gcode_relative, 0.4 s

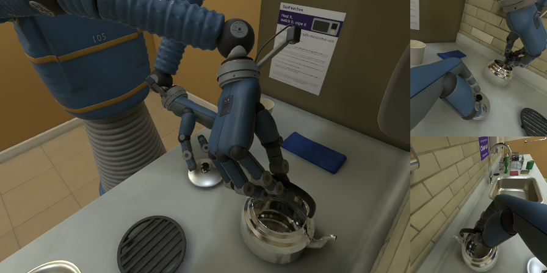R 1003 -64 171, 60 14 -79, 10 -99 -10, 0, tips 27 60 199, 37 84 200, 7 85 200, -22 88 194. L 763 -45 44, 55 -56 -62, -71 -71 0, 26, tips 26 -39 198, 29 -110 200, 10 -70 120, -18 -64 107. Camera 1126 -358 563, -56 50 -66, 70 71 -6

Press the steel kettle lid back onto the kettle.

T1 M100 (thumb) 4.1 34.4 -15.7
T1 M100 (index) -1.6 -22.1 -9.8
T1 M100 (middle) 0.5 -9.2 -5.1
T1 M100 (ring) 0.8 -3.8 -2.2
T2 G91 G1 X0.4 Y0.0 Z-0.3 A0.0 B0.0 C0.0 S25.3
